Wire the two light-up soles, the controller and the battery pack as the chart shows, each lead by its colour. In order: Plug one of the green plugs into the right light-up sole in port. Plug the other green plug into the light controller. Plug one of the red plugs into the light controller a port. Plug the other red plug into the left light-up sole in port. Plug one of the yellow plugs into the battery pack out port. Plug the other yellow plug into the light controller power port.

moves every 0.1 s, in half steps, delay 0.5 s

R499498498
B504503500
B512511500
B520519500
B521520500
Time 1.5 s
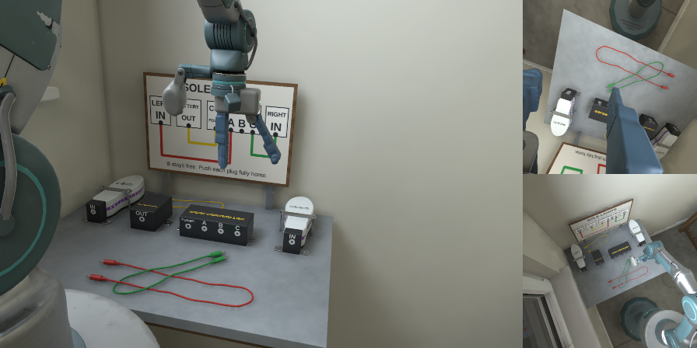C519 R486562431500600500401500511090e461442358

R494498499 B514513500
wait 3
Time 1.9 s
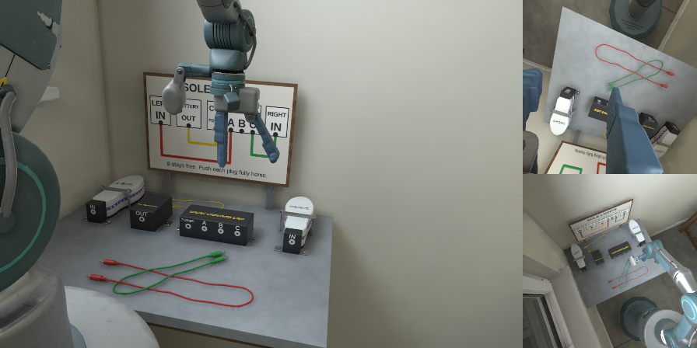C519 R483562436500600500401500511090e457442363

hold
hold
hold
hold
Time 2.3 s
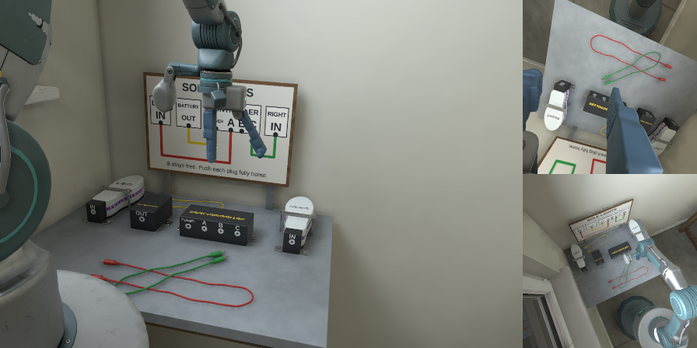C519 R480562439500600499401500511090e454442366

hold
hold
R501506504504524509460
R503516510507548520460
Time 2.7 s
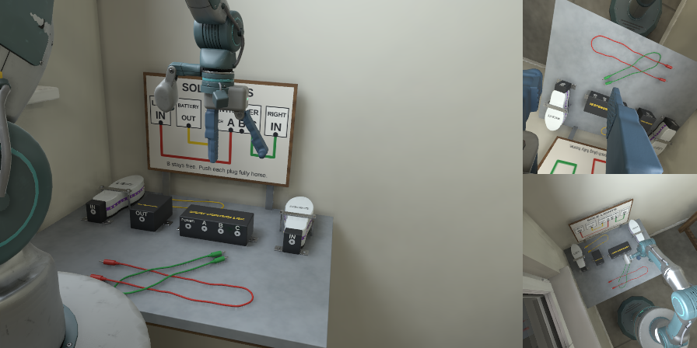C519 R480562440500600499401500511090e454442366

R508522514508560524460
R506520515510562525460
R505518516514562522475
R505518514517560520500
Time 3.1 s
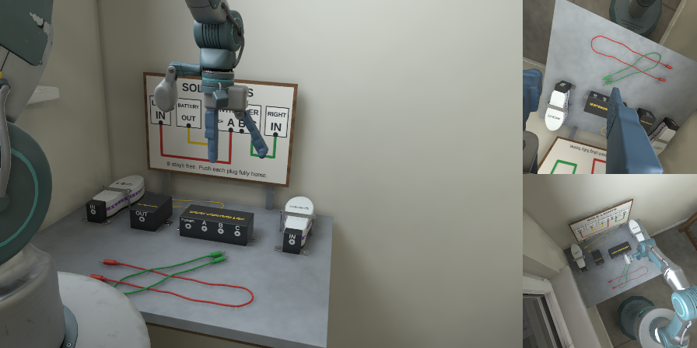C519 R480562440498600500401498516090e455442367

R506518515519560519500
R506516515518556514500
R505510511511536509500
hold
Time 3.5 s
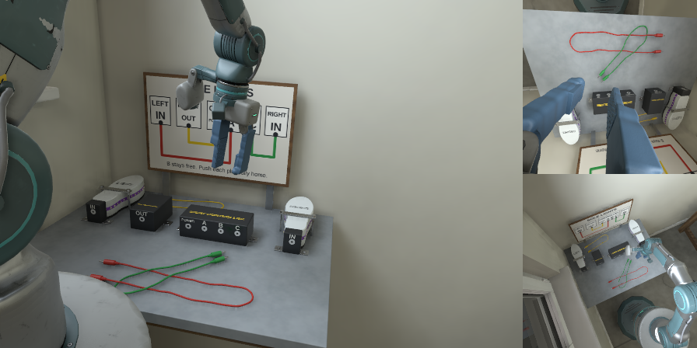C519 R481568444482597514423477560030e461444368

hold
hold
hold
hold
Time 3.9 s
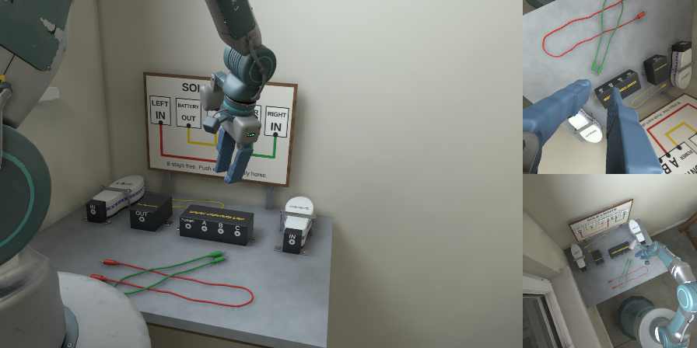C519 R483571447480594529448465578030e463445367

R495496496
R495494496
R495494496
hold
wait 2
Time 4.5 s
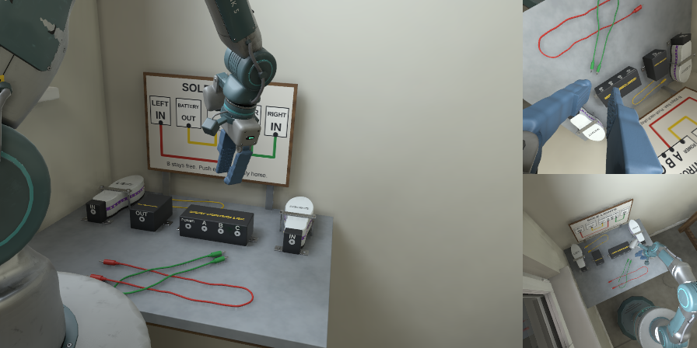C519 R483571447480594529448465578030e463444367

R499502498
R498512497e500516503
R496524498e500530503
R496536498e498542501
R499542498e501546504
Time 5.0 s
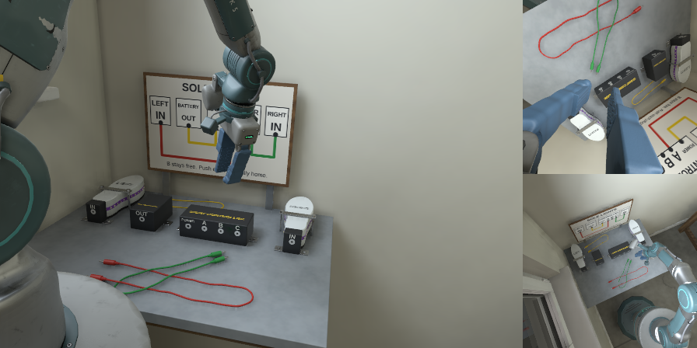C519 R482571447480594529448465578030e463444366

R499552498e504550509
R499548498e503548508
R498546497e502548506
R498542497e500546503
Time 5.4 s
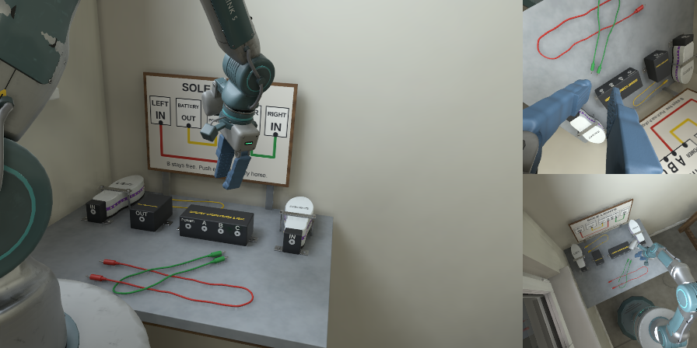C519 R482577447480594529448465578030e463449367

R498540497e500546503
R497540500e500546503
R497540500e500546503
R499542498e501546504
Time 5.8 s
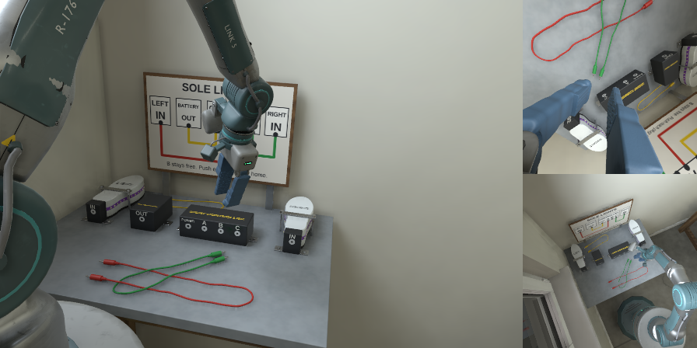C519 R482586447480594529448465578030e464459367

R499540498e501544502
R498540497e501544502
R498542497e500546503
R499542498e500546503
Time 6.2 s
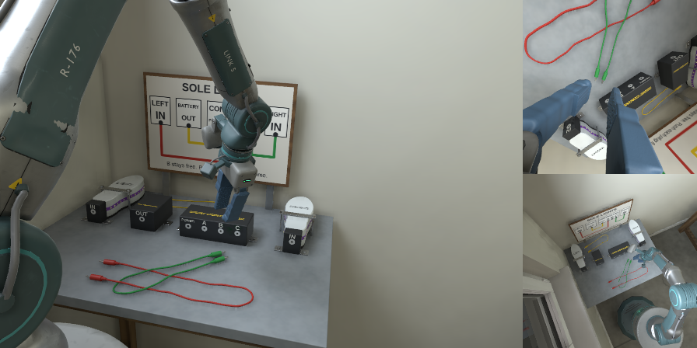C519 R482595447480594529448465578030e464468367

R499542498e500546503
R497540500e500546503
R496542498e500546503
R499538498e500544500
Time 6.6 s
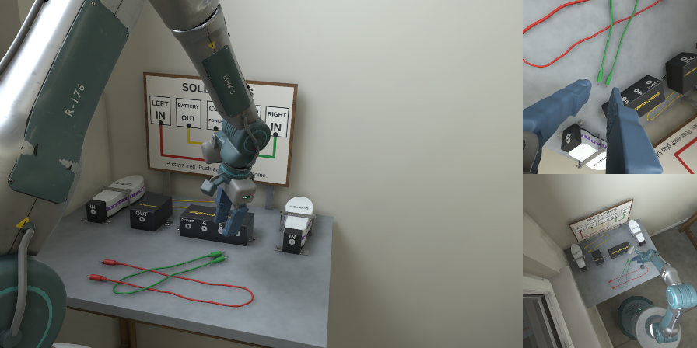C519 R482606447480594529448465578030e464477367

R499528498e496540495
R499516498e498528497
hold
hold
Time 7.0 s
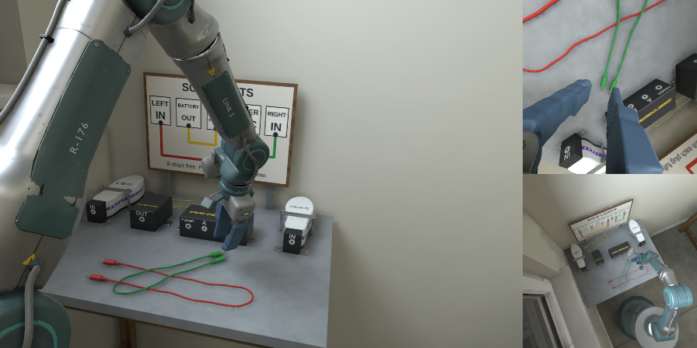C519 R482614447480594529448465578030e464486367

R490516503502498499489
R481538509500496500500
R475552513500496500500
R479552515500496500489
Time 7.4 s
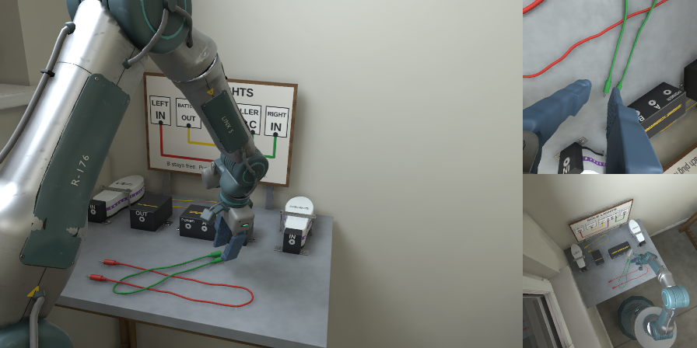C519 R482618447480594529448465578030e463492366

R485540511
R493526508502500499496
R495512504
R496506501
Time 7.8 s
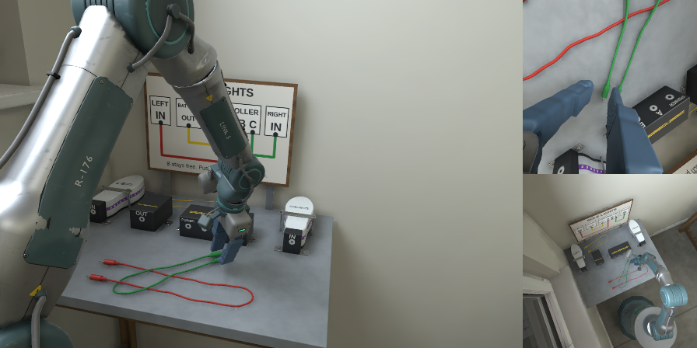C519 R480625449480594529446465577019e464495371

hold
R497506500500500500494
R497506500501500502494
R497506500500500500495
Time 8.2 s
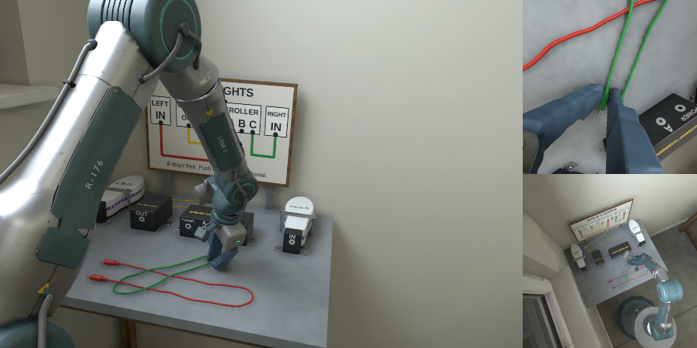C519 R478631451480593529445464576012e465498375

hold
hold
hold
R504482499500494500500
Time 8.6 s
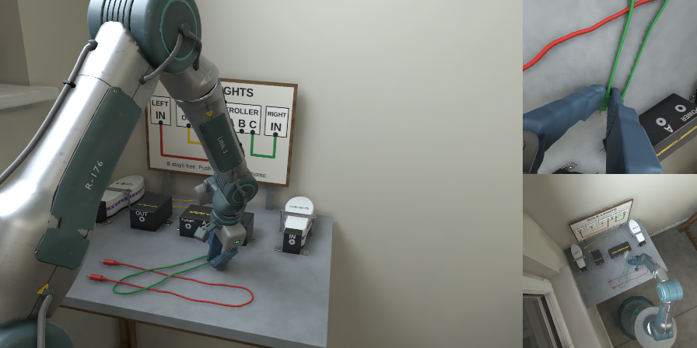C519 R478631451479593529446464576009e465498375

R520462497500484500500
R561456495500466500500
R597470491500452500500
R623486492500444500500
R629494493500442500500
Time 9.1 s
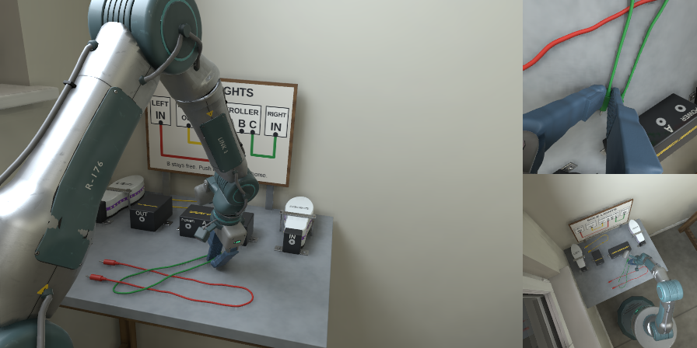C519 R478631451479593529445464576008e465498375

R626496493500442500500
R615496495499446498500
R585496508499460498500
R553498518499476498500
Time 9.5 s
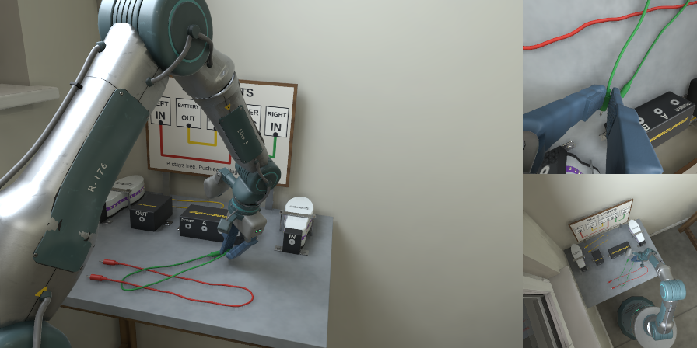C519 R492624450472593523427464559008e475502375

R523498515500488497500
R506498505
hold
hold
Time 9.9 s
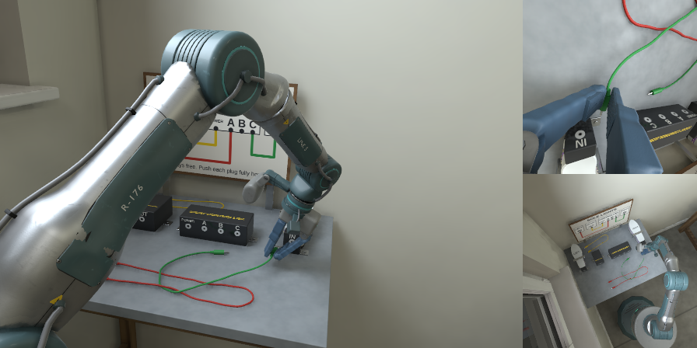C519 R518623449465593510410464526008e489515380

hold
hold
hold
R498496501
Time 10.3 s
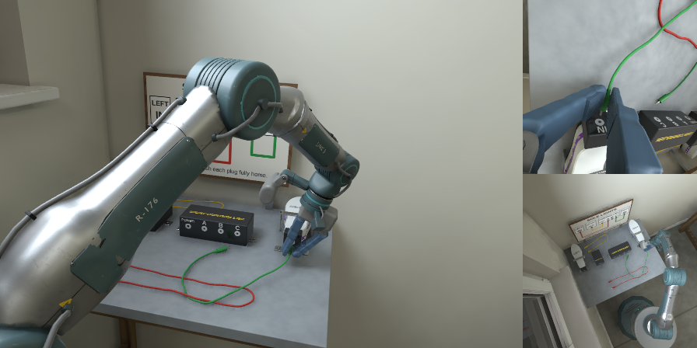C519 R523623452465593507408464518008e491518382

hold
hold
hold
R499498498
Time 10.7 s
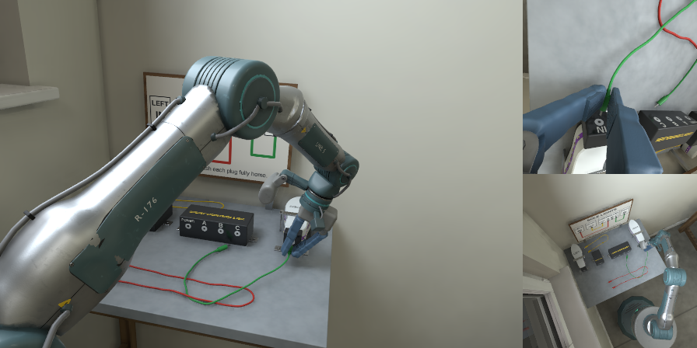C519 R522623452465593507408464519008e491518382

R499498506
R501498514
R501498519
R501498519
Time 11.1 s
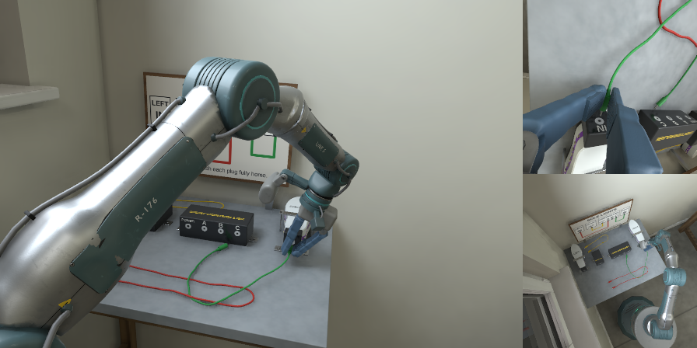C519 R523623452465593507408464519008e491519382

R501496512501500502500
hold
hold
hold
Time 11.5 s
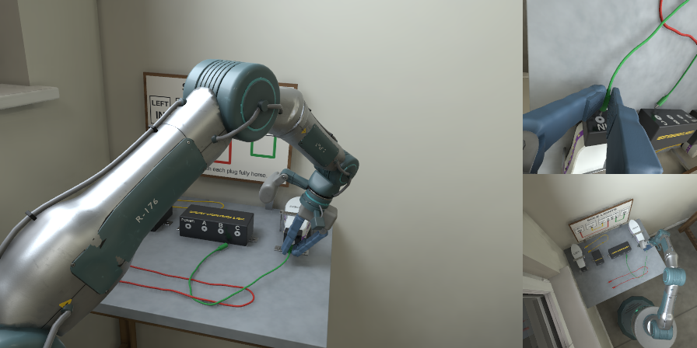C519 R523623454465593507408464519008e492521384

R503498510
R504498519
R504498519
R504498522
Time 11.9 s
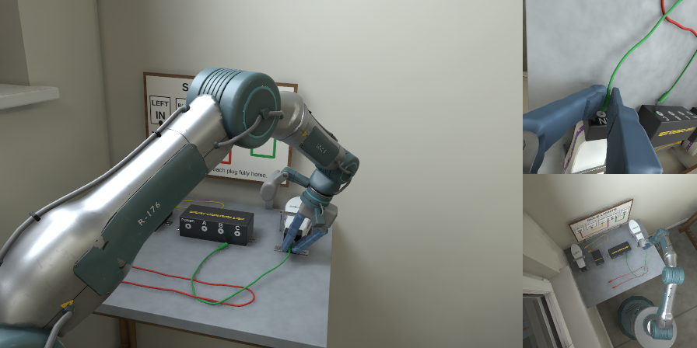C519 R523623456464593507409463518008e492523384

hold
R501502512
R500502497
R499502491
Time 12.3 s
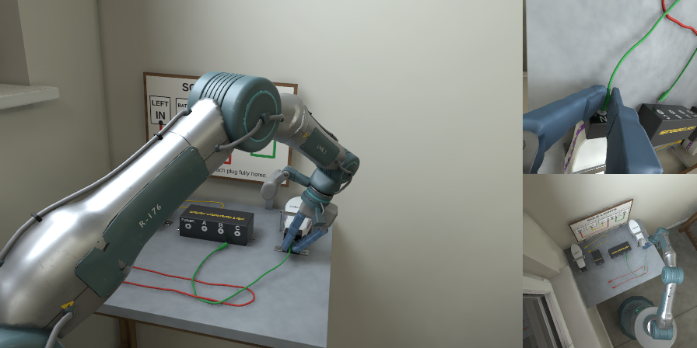C519 R523623458464593506409463518007e493525386

hold
hold
hold
R498496497500500500500
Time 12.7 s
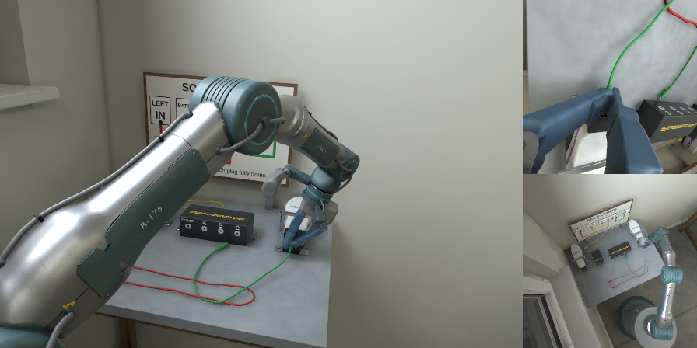C519 R524623459464593507409463518000e493525386

hold
hold
hold
hold
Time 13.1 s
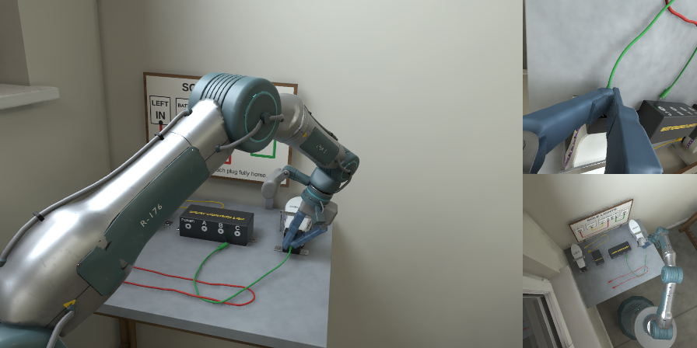C519 R524623459464593508409463518000e492524386

R499498498500500500513
hold
hold
hold
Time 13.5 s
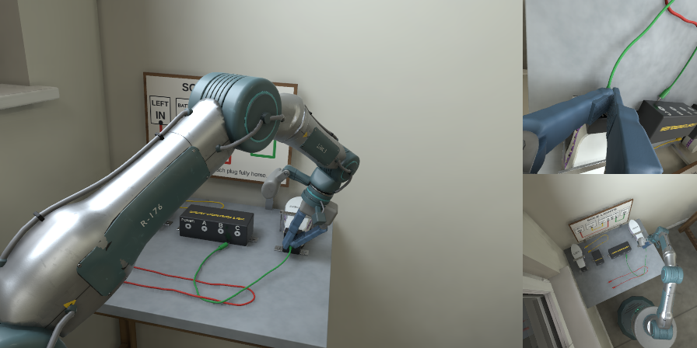C519 R524623459464593508409463518000e492524386

R498498497
hold
hold
R496500495499500498500
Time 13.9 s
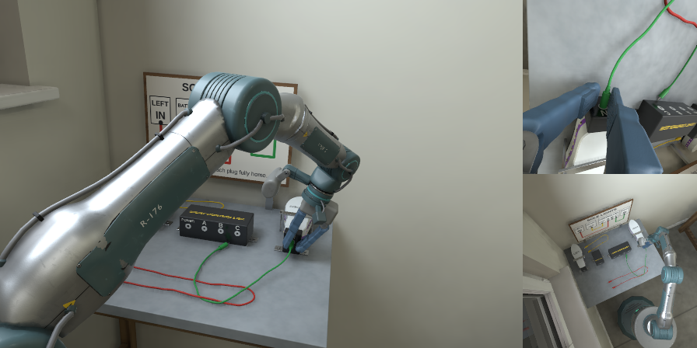C519 R524623459464593508409463518019e492524386

R494504495498500497481
hold
R496500498
hold
hold
